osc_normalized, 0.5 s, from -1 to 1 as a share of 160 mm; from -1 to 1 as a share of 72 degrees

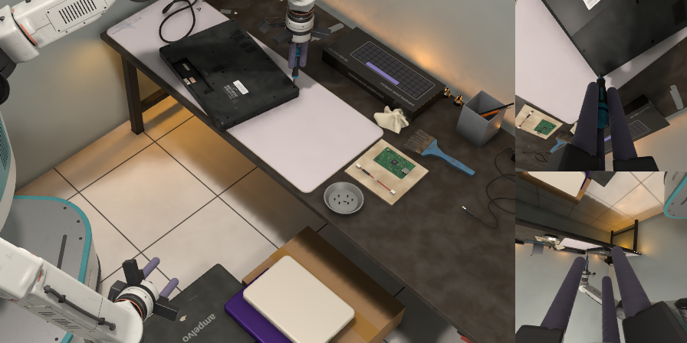R 472 -185 160, 22 79 -57, -70 -28 -66, 48. L 760 485 126, 0 0 -100, -23 97 0, 17. Camera 648 -1043 1582, 1 62 -78, 100 2 3

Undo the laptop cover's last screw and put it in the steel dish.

[0.000, 0.000, 0.000, 0.000, 0.000, 0.000, 0.17, 0.000, 0.000, 0.000, -0.001, -0.001, 0.659, 1.00]
